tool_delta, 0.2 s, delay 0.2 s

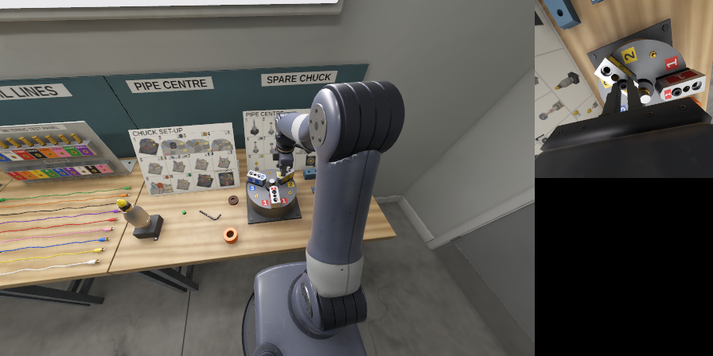R 65 546 492, 0 100 -1, 6 -1 -100, 14. Base. Head -5 50. Camera 699, 0 77 64, 100 0 0

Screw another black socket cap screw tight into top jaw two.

R501499501500500613487 B500500500
